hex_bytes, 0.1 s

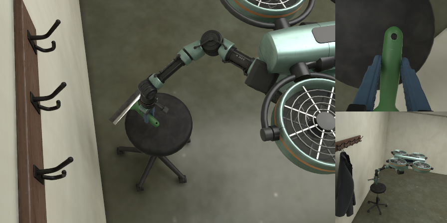R 2 1437 631, 4 100 -5, -61 -2 -79, 29. Camera 2102, 5 91 42, 100 -6 0

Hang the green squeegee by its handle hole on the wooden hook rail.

8168327A47B67AB8D1FFF
